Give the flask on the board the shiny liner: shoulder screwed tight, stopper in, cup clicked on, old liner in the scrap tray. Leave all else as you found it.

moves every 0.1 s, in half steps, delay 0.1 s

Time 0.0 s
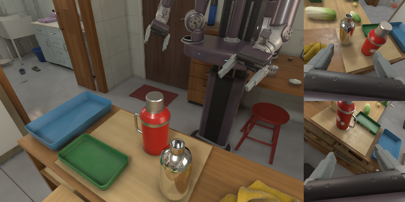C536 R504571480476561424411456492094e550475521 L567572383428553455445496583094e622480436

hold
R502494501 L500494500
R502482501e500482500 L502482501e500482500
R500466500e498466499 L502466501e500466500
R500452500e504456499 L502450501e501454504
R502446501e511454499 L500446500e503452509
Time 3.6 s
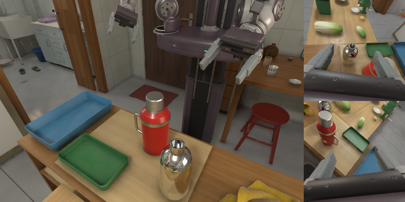C536 R468550446487561422412456481094e509454492 L542551357435553446434496575094e591458417

hold
hold
R503512492501498498460 L491508508501506498496
R504528482502494494460 L480520516501514496500
R506550470503492491460 L465534530502524494500
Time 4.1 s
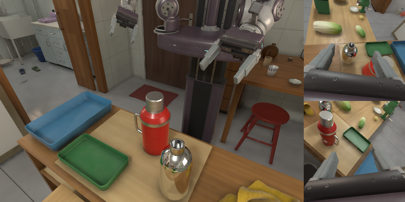C536 R469553444489561422412457479054e505455492 L541553359433554449438497578090e590459416

R508568463506488489500 L454546544501532492500
R511580455506486487500 L444558553501538490500
R514586452507486485500 L441564556503542491500
R514590450508486484500 L440564560503544491500
R514590450507484485500 L442564561502546488500
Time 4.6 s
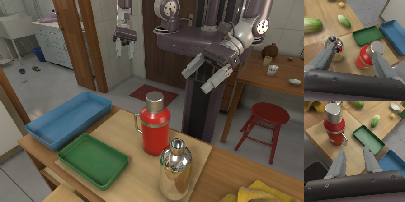C536 R472577430509566426411472464042e482469481 L525569374425562477471500596090e580467406

R514590452507484485500 L448558556501542490500
R514588452507484485500 L455550548503536492500
R514588452507486485500 L468536538502526494500
R514588452507486485500 L481524525501518496500
R516588453507486485500 L494510513
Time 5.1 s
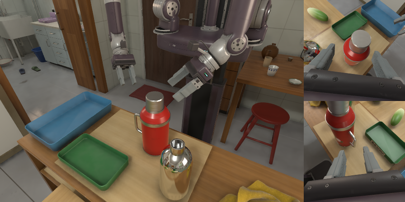C536 R475601417529568433414487450042e467491463 L515580384425567497496500600090e570475400

R514586452507486485500 L501502504
R513580454504486487500 L504498501500500500500
R511570460504488487500 L502498501
R508552471505490491500
R504534482504494495500
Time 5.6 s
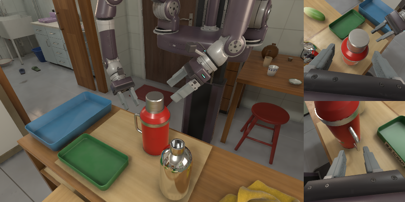C536 R478619406544567441420500440042e462512450 L515580383426567497496500600090e570475400

R501514492
R503502499
hold
R502498501
hold
